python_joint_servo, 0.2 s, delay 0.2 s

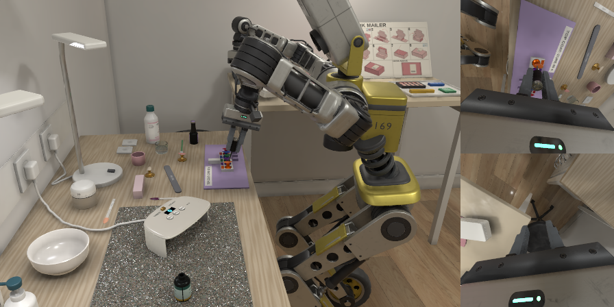R joints 100 72 -73 102 -81 115 -117, 386 -376 918, 0 0 -100, 50 87 0, 35. L joints 129 26 -115 127 100 -70 17, 351 84 833, 25 6 -97, 94 22 26, 18. Torso joints 223. Base. Camera 199 1172 1314, 13 -90 -42, -99 -15 0
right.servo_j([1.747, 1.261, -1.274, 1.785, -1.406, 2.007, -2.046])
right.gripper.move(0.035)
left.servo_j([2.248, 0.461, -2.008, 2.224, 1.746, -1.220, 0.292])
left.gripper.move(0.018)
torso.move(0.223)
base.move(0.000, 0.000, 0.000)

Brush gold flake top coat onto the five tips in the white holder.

right.servo_j([1.747, 1.261, -1.274, 1.785, -1.406, 2.006, -2.047])
left.servo_j([2.247, 0.464, -2.009, 2.219, 1.745, -1.222, 0.285])
left.gripper.move(0.000)
